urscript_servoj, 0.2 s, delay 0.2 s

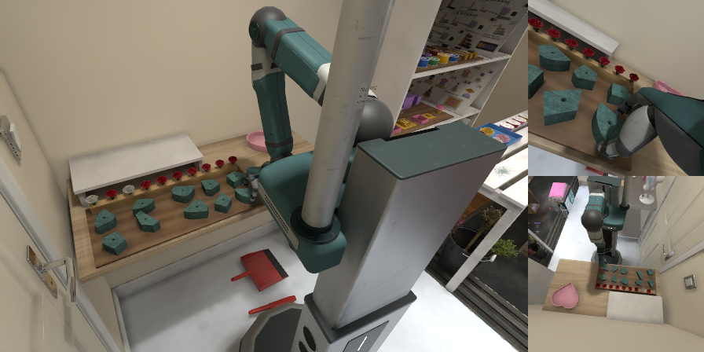R joints -14 63 139 -61 21, 388 107 44, 1 22 -97, 100 -5 0, 34, tips 16 13 125, 15 79 126, 6 44 71. Torso joints 833. Base. Camera -331 417 734, 70 -36 -61, -41 -91 6
servoj([-0.2402, 1.1033, 2.4309, -1.0701, 0.3637])
rq_move(166)
set_thumb([0.016, 0.013, 0.125])
set_index([0.015, 0.079, 0.126])
set_middle([0.006, 0.044, 0.071])
set_torso([0.833])
set_base([0.000, 0.000, 0.0000])

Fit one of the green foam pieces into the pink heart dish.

servoj([-0.2217, 1.2592, 2.4394, -1.3770, 0.7892])
rq_move(178)
set_thumb([0.016, 0.016, 0.125])
set_index([0.015, 0.076, 0.126])
